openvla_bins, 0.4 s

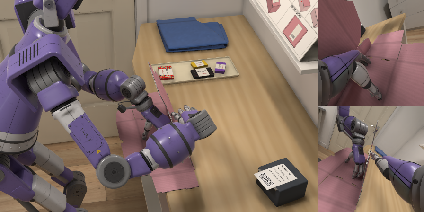R 93 97 1742, -2 63 78, -12 -77 62, 26, tips 54 105 73, 26 140 102, 4 154 102, -17 142 101. L -3 128 1884, 2 79 61, -88 -28 39, 95, tips 15 10 124, 21 -101 125, 4 -100 125, -12 -102 122. Base. Camera 2023, 0 -79 -61

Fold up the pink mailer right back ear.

105 129 124 118 129 126 74 128 127 128 128 126 130 128 128 128 128 128 128 128 128 128 128 128 128 254 128 127 128 128 129 128 128 127 127 128 128 128 128 128 128
